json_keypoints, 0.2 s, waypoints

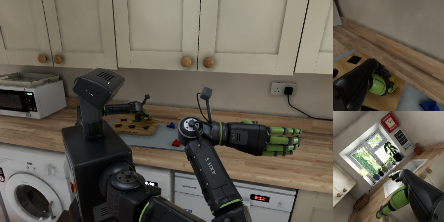R 403 -376 420, 99 1 -14, 3 -99 14, 96, tips 15 -12 123, 21 106 124, 4 106 125, -13 107 122, -28 104 102. L 515 601 84, 70 7 -71, 12 -99 3, 5, tips 15 -33 124, 16 -60 125, 7 -45 63, -10 -42 56, -22 -42 51. Base. Camera -110 -678 665, 48 80 -35, 86 -52 0
{"right": {"points": [283.9, -376.4, 436.8, 401.3, -318.2, 412.5, 404.3, -433.1, 428.4], "thumb": [14.9, -12.0, 123.1], "index": [21.1, 105.6, 124.2], "middle": [3.9, 106.2, 125.3], "ring": [-12.6, 106.7, 121.6], "little": [-28.1, 104.4, 102.2]}, "left": {"points": [431.4, 592.9, 169.5, 516.5, 588.5, 84.2, 513.4, 613.2, 83.4], "thumb": [15.5, -32.6, 124.0], "index": [16.3, -59.8, 125.3], "middle": [6.5, -45.1, 62.6], "ring": [-10.1, -42.1, 56.2], "little": [-21.7, -41.8, 50.6]}, "base": [0.0, 0.0, 0.000]}

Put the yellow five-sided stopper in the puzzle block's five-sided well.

{"right": {"points": [284.0, -376.5, 436.7, 401.4, -318.3, 412.5, 404.3, -433.1, 428.3]}, "left": {"points": [431.6, 593.1, 166.2, 516.3, 590.8, 80.6, 513.8, 610.7, 79.9], "thumb": [16.1, -42.7, 121.1], "index": [17.6, -49.7, 122.2], "middle": [6.5, -45.1, 62.5], "ring": [-10.6, -41.7, 56.9], "little": [-21.3, -41.9, 50.5]}}
